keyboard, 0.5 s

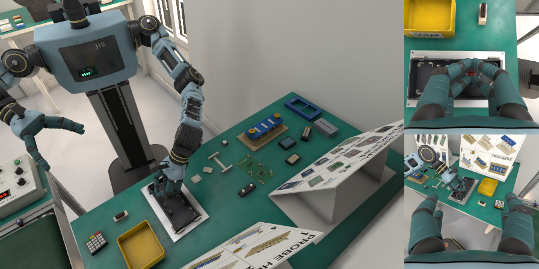R -413 481 427, 79 51 -34, -45 11 -88, 112, tips 19 -66 131, 19 66 131, -19 66 131, -19 -66 131. L -169 694 399, -45 83 -33, -59 0 81, 0, tips 19 6 131, 19 -7 131, -19 -7 131, -19 5 132. Base. Camera 741, -4 73 68, 100 6 0

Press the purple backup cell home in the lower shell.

L> r5 s1 index 0 -1 0 ring 0 1 0
